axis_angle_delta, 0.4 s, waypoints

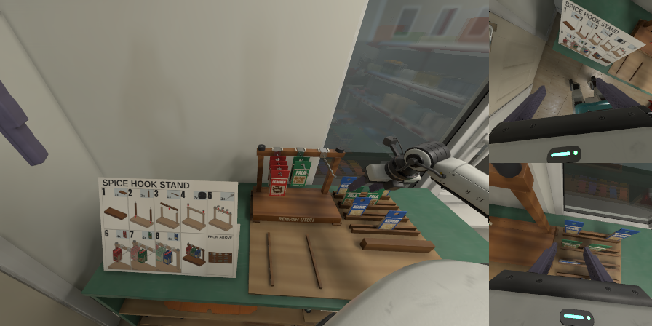R 333 -659 929, 41 -26 -87, -54 -84 0, 67. L 414 151 1279, 0 0 -100, 0 -100 0, 128. Base. Head -30 36. Camera 146 -44 1386, 70 -41 -59, -50 -87 0

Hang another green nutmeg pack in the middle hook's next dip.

right position: 2.3 -1.7 -5.2
left position: 0.0 0.0 0.0
base: 0.0 0.0 0.0
head: 0.1 0.0
